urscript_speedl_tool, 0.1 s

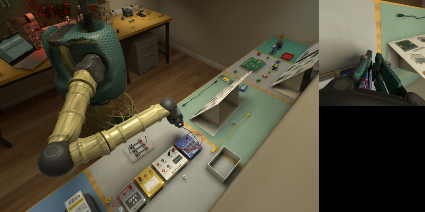R 91 782 593, 30 92 27, 88 -37 29, 11. Base. Camera 893, -3 73 68, 100 3 0

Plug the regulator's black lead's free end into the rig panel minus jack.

speedl(in_tool([-0.073, -0.037, -0.057, 0.22, -0.52, -0.45]), a=5)
rq_move(254)
set_base([0.000, 0.000, 0.00])
